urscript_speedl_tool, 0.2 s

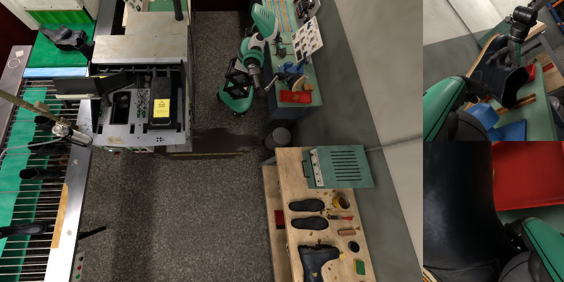R 898 1528 1120, 92 7 39, 13 88 -46, 82, tips 14 3 125, 20 104 125, 4 96 125, -13 95 122, -28 97 106. L 789 1538 1437, 11 82 -56, -26 57 78, 96, tips 15 12 123, 21 -106 124, 4 -106 125, -12 -107 122, -28 -105 102. Base. Camera 2448, 1 96 27, 100 -1 0

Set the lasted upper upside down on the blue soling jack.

speedl(in_tool([0.019, -0.027, -0.007, 0.18, 0.16, -0.36]), a=5) # right
rq_move(77) # right
set_thumb([0.000, 0.000, 0.000]) # right
set_index([0.000, 0.000, 0.000]) # right
set_middle([0.000, 0.000, 0.000]) # right
set_ring([0.000, 0.000, 0.000]) # right
set_little([0.000, 0.000, 0.000]) # right
speedl(in_tool([0.000, 0.000, 0.000, 0.00, 0.00, 0.00]), a=5) # left
rq_move(0) # left
set_thumb([0.000, 0.000, 0.000]) # left
set_index([0.000, 0.000, 0.000]) # left
set_middle([0.000, 0.000, 0.000]) # left
set_ring([0.000, 0.000, 0.000]) # left
set_little([0.000, 0.000, 0.000]) # left
set_base([0.000, 0.000, 0.00])
